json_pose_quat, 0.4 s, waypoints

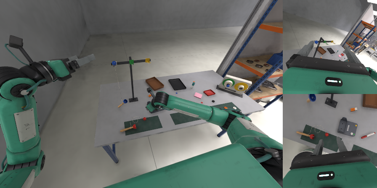R 563 -204 1016, 49 8 -87, 45 -88 17, 46. L 573 107 1420, 71 -70 -7, -66 -71 25, 110. Camera 134 -22 1604, 69 -18 -70, -26 -97 0
{"right": {"position": [0.563, -0.204, 1.016], "rotation": [0.023, 0.934, 0.248, 0.255], "gripper": 0.046}, "left": {"position": [0.573, 0.107, 1.420], "rotation": [0.335, 0.708, -0.186, 0.593], "gripper": 0.110}}

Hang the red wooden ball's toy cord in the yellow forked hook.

{"right": {"position": [0.595, -0.185, 0.855], "rotation": [0.019, 0.955, 0.252, 0.155]}}
